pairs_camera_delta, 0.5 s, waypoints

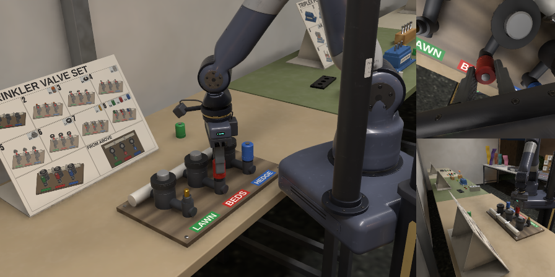R 25 61 1131, 5 89 44, -12 -44 89, 29. Base. Camera 646, -5 -89 -44

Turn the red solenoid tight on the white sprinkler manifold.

position x=+1 y=+0 z=+0 rotation rx=-0.3 ry=-5.9 rz=-3.1 grip=+15 | base forward=+0 left=+0 turn_left=+0.0
